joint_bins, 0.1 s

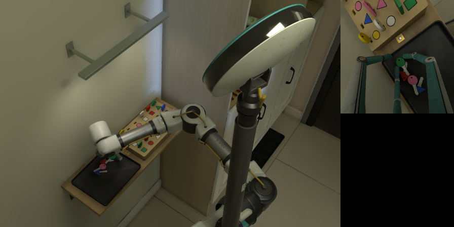R joints 103 7 -100 84 83 -95 -53, 671 30 21, 22 -27 -94, -60 72 -35, 39, tips 0 -26 200, 22 12 200, -23 13 199. Torso joints 298. Base. Camera -318 538 1514, 51 -43 -74, -62 -78 3

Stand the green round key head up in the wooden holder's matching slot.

128 128 128 128 128 128 128 49 128 127 127 129 128 127 127 128 127 128 128 128 128
